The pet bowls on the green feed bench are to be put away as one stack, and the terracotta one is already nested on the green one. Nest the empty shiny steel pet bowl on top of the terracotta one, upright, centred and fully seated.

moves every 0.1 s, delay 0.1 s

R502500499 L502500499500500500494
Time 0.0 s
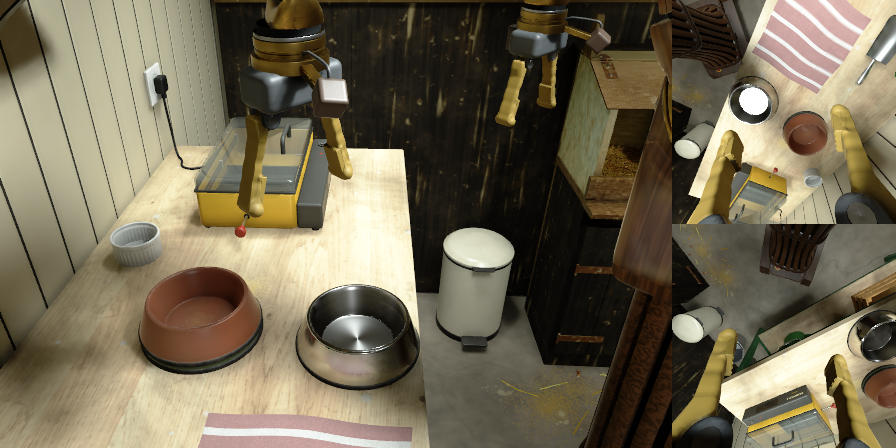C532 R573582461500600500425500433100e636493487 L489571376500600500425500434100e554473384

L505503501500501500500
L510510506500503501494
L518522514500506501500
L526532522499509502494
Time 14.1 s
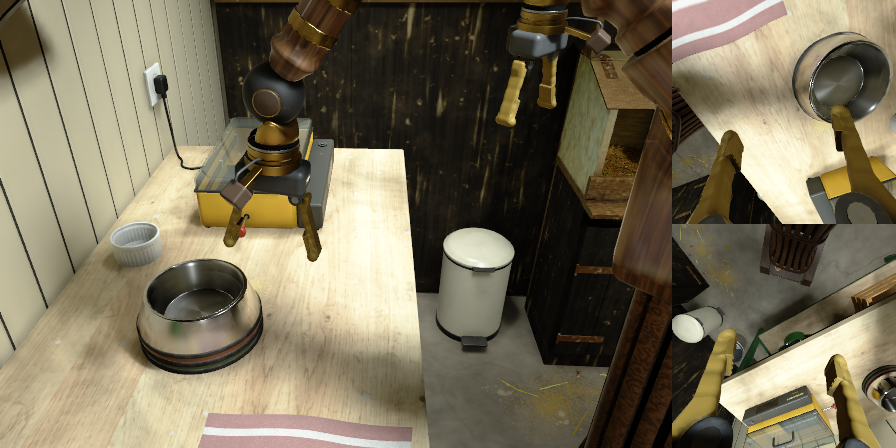C532 R573582461500600500425500433100e636492487 L476609407492600502402491518100e532495392

done
